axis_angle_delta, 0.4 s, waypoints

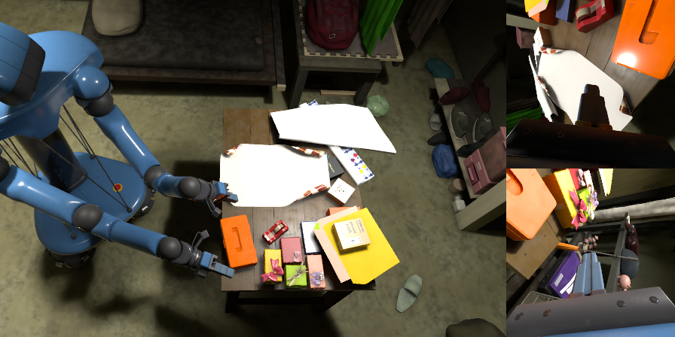R 887 129 138, 80 45 -39, 34 19 92, 0. L 700 337 134, 39 61 -69, -38 -58 -72, 0. Camera 1100 -151 1507, -28 40 -87, 72 69 9

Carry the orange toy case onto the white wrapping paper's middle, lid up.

right position: -0.2 0.8 -7.8
left position: 0.7 0.1 -7.8; gripper: 0.0
